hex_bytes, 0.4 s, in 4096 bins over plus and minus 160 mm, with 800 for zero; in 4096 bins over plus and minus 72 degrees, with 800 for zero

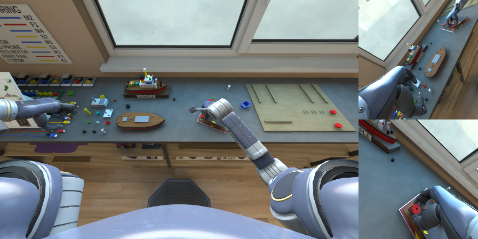R 145 586 400, 0 100 0, 3 0 100, 20, tips 12 29 124, 24 66 125, 5 63 125, -10 43 56, -22 42 51. L -420 400 242, 1 100 0, -48 0 -88, 21, tips 17 -22 107, 17 -72 108, 6 -43 74, -10 -40 66, -21 -39 60. Base. Head 0 57. Camera 632, 0 84 54, 100 0 0

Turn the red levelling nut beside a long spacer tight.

8007FA7FA7FF800847F197DA79B82D8058238118028308128008008008008008008007FF800800800800C8E800800800800800800800800800800800800800800800800800800800800
